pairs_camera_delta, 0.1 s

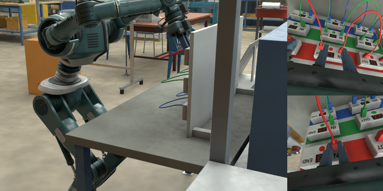R 175 -168 1431, 42 91 5, 46 -26 85, 15. L 182 -266 1581, 42 90 5, 46 -26 85, 34. Base. Camera 555, 0 -96 -29

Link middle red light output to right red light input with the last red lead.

R: position x=-1 y=+0 z=+1 grip=+19 | L: position x=+0 y=+0 z=+0 | base forward=+0 left=+0 turn_left=+0.0
